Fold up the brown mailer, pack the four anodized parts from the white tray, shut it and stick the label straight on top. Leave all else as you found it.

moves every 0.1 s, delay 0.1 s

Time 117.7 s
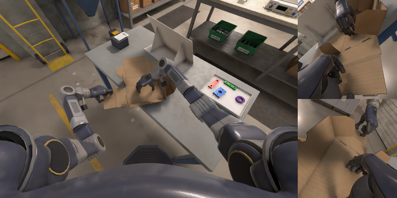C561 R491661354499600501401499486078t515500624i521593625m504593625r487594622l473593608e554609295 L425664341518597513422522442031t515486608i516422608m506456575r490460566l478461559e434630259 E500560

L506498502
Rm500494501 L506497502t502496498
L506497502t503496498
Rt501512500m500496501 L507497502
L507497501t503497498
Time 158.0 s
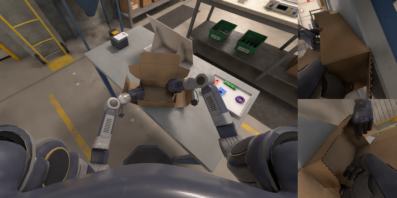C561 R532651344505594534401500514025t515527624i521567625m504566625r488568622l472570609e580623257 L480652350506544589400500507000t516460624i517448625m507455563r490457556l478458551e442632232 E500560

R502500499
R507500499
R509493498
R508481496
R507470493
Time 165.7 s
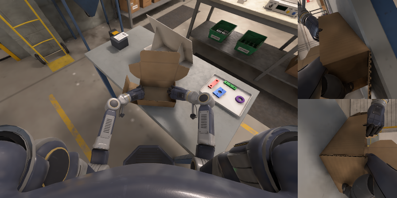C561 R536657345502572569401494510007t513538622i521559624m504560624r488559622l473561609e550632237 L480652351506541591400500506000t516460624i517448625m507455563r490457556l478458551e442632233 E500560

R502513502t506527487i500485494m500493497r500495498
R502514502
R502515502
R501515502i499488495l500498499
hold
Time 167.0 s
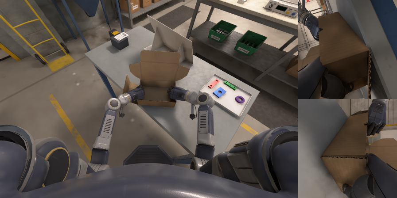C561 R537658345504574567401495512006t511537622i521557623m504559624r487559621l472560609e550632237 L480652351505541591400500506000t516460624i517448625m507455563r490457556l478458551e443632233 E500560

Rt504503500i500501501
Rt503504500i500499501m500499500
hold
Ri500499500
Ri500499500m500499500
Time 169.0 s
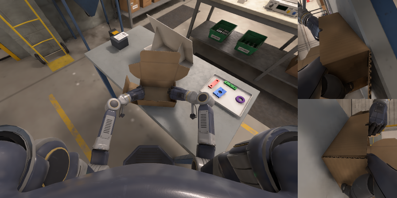C561 R537658344504574567401495511004t514537623i519555624m505557625r488558621l473559609e551632237 L480651350506541591400500506000t516459624i517448625m507455563r490457556l478458551e443632232 E500560

R510503506504497501500i501484493r500497499l500499500 L507502500
R512504507504496502500e520498504 L510503500502498500500
R514504506503496502500l499498500 L511502499502497500500
R514504505503496501500 L511502499
R512504505503496501500 L510502499502499500500
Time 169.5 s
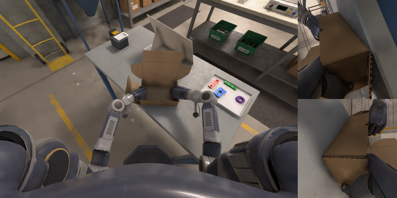C561 R541658347501574568400495507004t514537623i521555624m504557625r488558621l472559609e558632239 L484651350502540592400500502000t516459624i517448625m507455563r490457556l478458551e442632231 E500560

R509503504r500496499l501497499 L506502499502499500500
hold
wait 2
Rt502518493i499492497m500495498r500498499l500499500 Lt501481492i503519491
Rt500501500i500499500m500499500r501500500l500501500 Lt500501500i500501500
Rt500499500i500501500m500501500r500502500l500502500 Lt500501500i499499500
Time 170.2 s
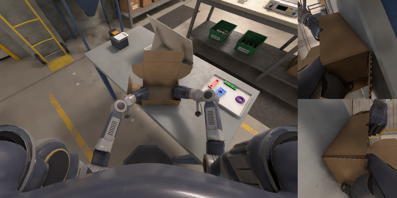C561 R542658347500574568400496505004t514537623i521556624m504557625r487558621l473558609e563631240 L486651350501540592400500501000t516459624i517448625m507455563r490457556l478458551e442632231 E500560

Rt500498500i500503500m500503500r500503500l500503500 Lt500502500i499497500
Rt500497499i500504499m500504499r500504500l500504500 Lt500502499i500497499
Rt500492500i500508500m500508500r500508500l500508500 Lt499507500i499491500m500500502r500501502l500501501
Rt500484500i500516501m500514500r500510500l500513500 Lt499516500i498484500m500503504r500503503l500502504
Rt500478501i500523501m500517500r500515500l499519501 Li499485500m500501507r500502506l500501503
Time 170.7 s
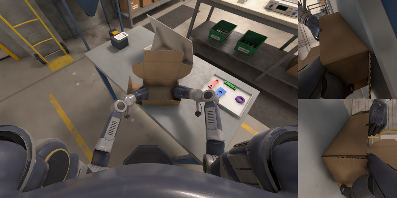C561 R542658348500573568400495505015t515532623i522561624m504562625r488564622l473564609e562631240 L486651350501540592400500501001t516465624i516443625m507455563r490457556l478459551e442632231 E500560

Rt500481500i500520500m500520500r500519500l499520500 Lt500509500m500500504r500501504l501501506
Rt500488500r500515500 Lm500499506l501501504
Rm500507500 Lr500500502l501501504
Lm500500504r500500502
Rr500501500 Lr500500502
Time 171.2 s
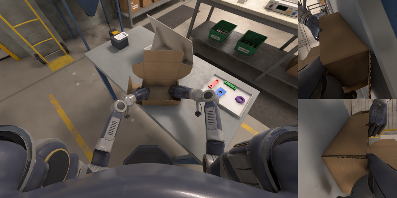C561 R542658348500573568400495505064t515508624i522586625m504586625r488586622l472589609e562631240 L486651350501540592400500501021t515479624i515428625m507457572r490460562l479461558e442632231 E500560

Lr500500502
Lr500500502
hold
R503503501502498501500
R502500501
R502496501
R502491500 L501500499
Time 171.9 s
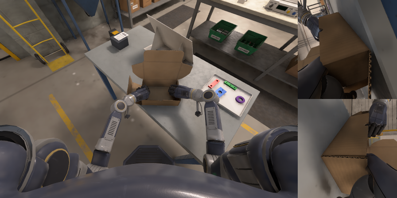C561 R542658348500573569400495505065t515507624i522587625m504587625r488587622l472589609e563631240 L486651350501540592400500501022t515479624i515428625m507457574r490460566l479461560e442632231 E500560

R501484499
R500475496 L501499499
R499468494 L501497499
R499465492 L500496499
R499466490 L500490499
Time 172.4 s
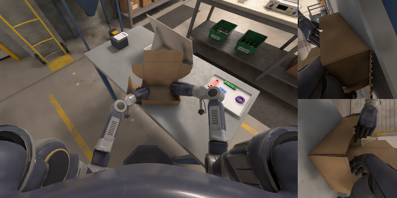C561 R542647346498572570400494504065t515507624i522587625m504587625r488587622l472589609e564630240 L486651350501540592400500501022t515479624i515428625m507457574r490460566l479461560e442632231 E500560

R499469490 L500481499
R497477492496500500500 L499471499497500498500
R492486497489500500500 L496462499491500495500
R488493501485501500500e535485527 L491461499486500493500
R484499502484501500500e529484529 L488467499484501492500
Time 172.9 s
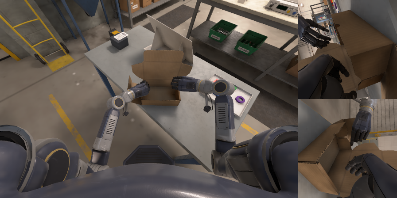C561 R540633343499579561400495505065t515507624i522587625m504587625r488587622l472589609e576626248 L485637350503547588400505501022t515479624i515428625m507457574r490460566l479461560e441632237 E500560

R481504501483502501500 L486474498484501492500
R480507501483502501500 L485478497484501492500
R480510501484501500500 L484481497484501491500
R480513501484501500500 L484483497484501491500
R481517501484501500500 L484486498484501492500
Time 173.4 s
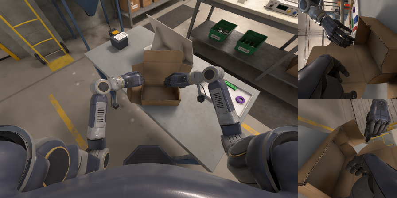C561 R531637343499593537400496508065t515507624i522587625m504587625r488587622l472589609e583620260 L478626348513568572402519500022t515479624i515428625m507457574r490460566l479461560e439632248 E500560

R482522501484501500500 L483488498484501492500
R483527501484501500500 L482489498484501492500
R486530501486501500500 L482490497484500492500
R491528501489501500500 L482491497484501492500
R496523500493501500500 L480493498483501492500
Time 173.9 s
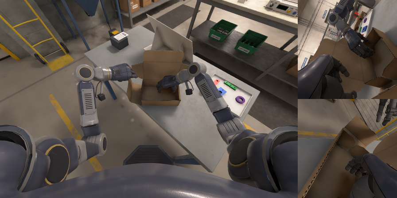C561 R522650343500600507401499511065t515507624i522587625m504587625r488587622l472589609e580617272 L470620346525583549406533493022t515479624i515428625m507457574r490460566l479461560e435629261 E500560

R499517499497501500500 L480495498484501492500
R500514499 L479496498484501492500
R500513499 L478498499484501492500
R500513499 L475500500484501492500
R500510499 L480501500488501494500
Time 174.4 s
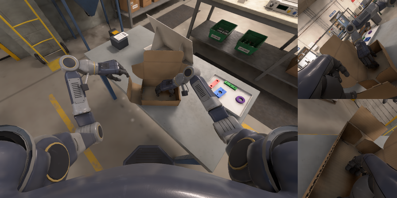C561 R521660343500600500401500512065t515507624i522587625m504587625r488587622l472589609e578617273 L459618344540589521412543483022t515479624i515428625m507457574r490460566l479461560e430625271 E500560

Ri499501501 L490500500494500498500
hold
Rt501501501m500502501
hold
Lt500501501i500498501m499500501
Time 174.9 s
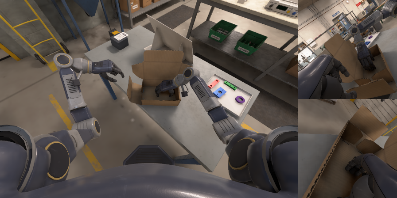C561 R521661343499600501401499512065t515507624i521586626m504586625r488587622l472589609e577618274 L454618345544589511414546478022t515479624i515428625m507457574r490460566l479461560e428623275 E500560

Rm499502501 Lt500508502i500490502m499499512r500500503l500500501
Lt500519502i502479502m498489532r499498527l501502514
Ri499502500 Lt500527499i502474499m498460546r497473551l499490538
Rm499503501 Lt500524497i505479497m498441535r496441548l494458545
Lm500451515r499443525l492438526
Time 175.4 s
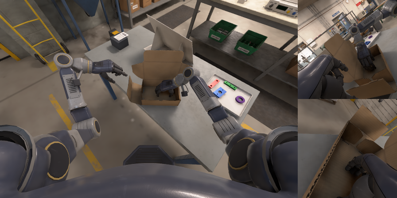C561 R521661343500600501401499512064t515507625i521586626m504586625r488587622l472589609e577618274 L454618345544589511414546478059t515498626i517405627m504443610r489456598l480463579e428623275 E500560

Lm500478501r501468505l495449502
Ri499502499 Lm500492499r501486498l499478494
Rm500504501 Lm500497500r500492498l500492496
Rt502500500 Ll499494497
Ri501500500
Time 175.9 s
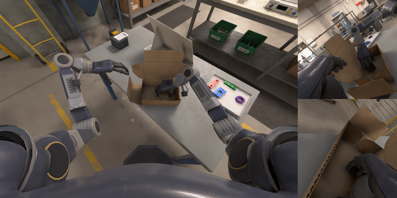C561 R521661343500600501401500512065t515507625i520588625m504586625r488587622l472589609e577618274 L454618345544589511414546478096t515512623i521394624m504394625r488396622l473401605e428623275 E500560

R501509498499500500500i501499501 Lr500499500
Rm499505501
Ri500499500
hold
Rm499505501
hold
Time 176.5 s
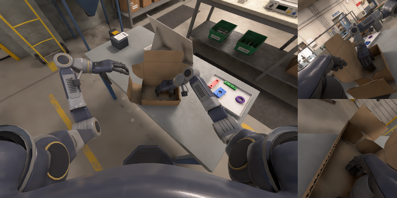C561 R521661343500600501401500512065t515507624i521587625m504586625r488587622l472589609e577618274 L454618345544589511414546478096t515512623i521394624m504394625r488393621l472396602e428623275 E500560

Ri500498500
hold
Rm498506501
Rm498506502
hold
Ri500499501
hold
hold
hold
Ri500501499m499506501
hold
hold
Rm499507501
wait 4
Rm500507502
hold
hold
R500509498
Rt501500501
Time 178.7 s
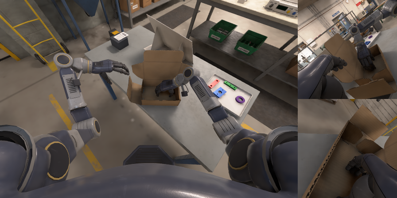C561 R521660343499600501401499512065t515507625i521587625m504587625r488587622l472589609e577618274 L454618345544589511414546478096t515512623i521394624m504394625r488393621l472396602e428623275 E500560

hold
Rm499507501
Rt501500500
hold
Ri500498501m499502501
Rt500505500i500496500m500499500
Rt500507500i500495500m500498500
Rt500506500i500497500
Rt500505500m500499500
Rt500504500i500499500
Rt500503500m500500501
Rt500502500i500500501
Ri500501500
hold
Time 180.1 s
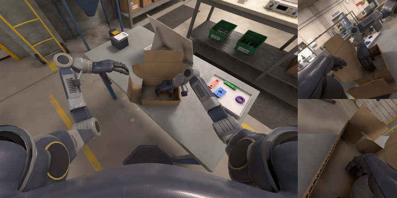C561 R521661343500600500401500512065t515506624i521585625m504586625r488587622l472589609e577618274 L454618345544589511414546478096t515512623i521394624m504394625r488393621l472396602e428623275 E500560

Rm500501500
hold
Rt500501500
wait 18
L495492500t500489501i500511501m500507500r500507500l500505503
L490485500t500483502i500517502m500512500r500513500l501509505
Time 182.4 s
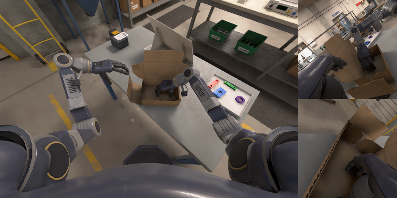C561 R521661343500600500401500512065t515506624i521585625m504586625r488587622l472589609e577618274 L454617345544589511414546478096t515512623i521395624m504394625r488394621l472396602e428623275 E500560

L487482500t500485501i500514501m500512500r500512500l501509504e487493507
L488483500t500488500i500512500m500512500r500512500l501509504e483493505
Re502500500 L489490500t500489500i500510500m500512500r500512500l500507503e485494502
L490498500t500488500i500511500m500512500r500512500l500513502e490497499
L491505500t500489500i500512500m500512500r500512500l500513501e493499496
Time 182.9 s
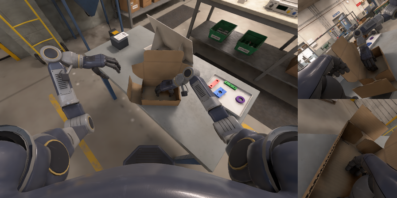C561 R521661343500600500401500512065t515506624i521585625m504586625r488587622l472589609e578617274 L447610345544589511414546478057t515489625i521418626m504415625r488415621l472410609e422619278 E500560

L493510500t500491500i500512500m500512500r500512500l500510499e494501495
L495513500t500491500i500506500m500512500r500512500l500509499
L497515500t500496500i500505500m500505500r500505500l500509500
L500517500t500496500m500505500r500504500l500505500
L503520499t500497499i500504499m500502499l500503500
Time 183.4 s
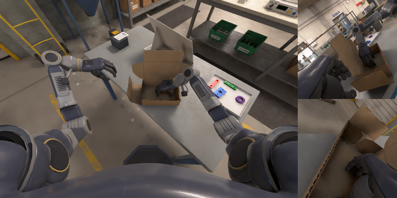C561 R521661343500600500401500512065t515506624i521585625m504586625r488587622l472589609e578617274 L444616345544589511414546478030t515476625i521432626m504430626r488430622l473429609e419620276 E500560

L505522499t501487497i500508498m500505499
L505522500t500499500i501500500m500501500
L506521500i500497501
L507521499i500496501
L507522499
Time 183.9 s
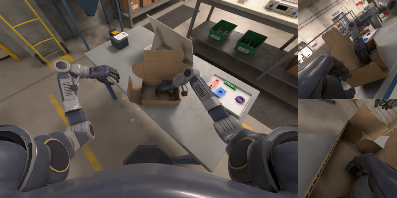C561 R521661343500600500401500512065t515506624i521585625m504586625r488587622l472589609e578617274 L446628345544589511414546478023t515472624i521434625m504434625r488432621l472431609e422623271 E500560

L506522499
L506520500
L507518500
L507517500
L507517499
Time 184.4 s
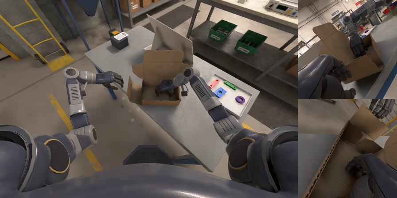C561 R521661343500600500401500512065t515506624i521585625m504586625r488587622l472589609e578617274 L450639345544589511414546478025t515473624i521433626m504433625r488432621l472431609e425625268 E500560

L506515499
L506513500
L505511500
L504509500
L504507500
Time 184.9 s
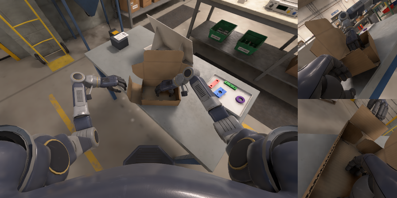C561 R521661343500600500401500512065t515506624i521585625m504586625r488587622l472589609e578617274 L453647345544589511414546478025t515473624i521433626m504433625r488432621l472431609e427627266 E500560

L504507499
hold
L501501500
hold
hold
L507500499501499498500
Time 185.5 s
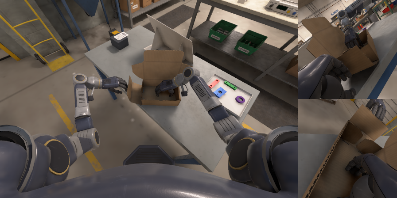C561 R521661343500600500401500512065t515506624i521585625m504586625r488587622l472589609e578617274 L454649344544589511414546478025t515473624i521433626m504433625r488432621l472431609e428627265 E500560

L514499499501499496500
L521493500501500495500
L524485501501500495500
L524485501502500494500
L522488501502500493500
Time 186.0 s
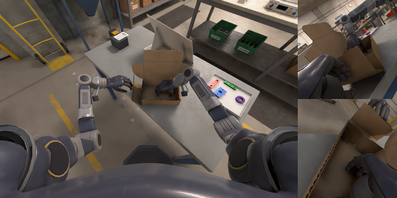C561 R521661343500600500401500512065t515506624i521585625m504586625r488587622l472589609e578617274 L463645345551585513418552479024t515473624i521434625m504433625r488432621l472431609e430628263 E500560

L522492501502500492500
L522495501502500491500
L523498501503500490500
L523500501503500489500i500498500
L522502501502500490500
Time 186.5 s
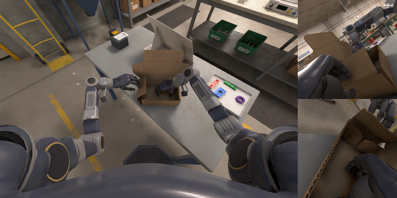C561 R521661343500600500401500512065t515506624i521585625m504586625r488587622l472589609e578617274 L476641345564575516428566482024t515473624i521435625m504433625r488432621l472431609e434629262 E500560

L519503501502500493500
L514504501501501497500i500498501
L511504500500502501500
L508503501500502508500
L506502502500502514500
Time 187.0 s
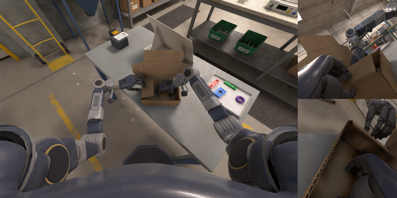C561 R521661343500600500401500512065t515506624i521585625m504586625r488587622l472589609e578617274 L484642346569570516431571484025t515473624i521432626m504434625r488432621l472431609e436629262 E500560

L505502502501502517500i500501500
L505503502502502517500
L505504502504502517500
L505505502506502517500t500499500
L504506502508502516500
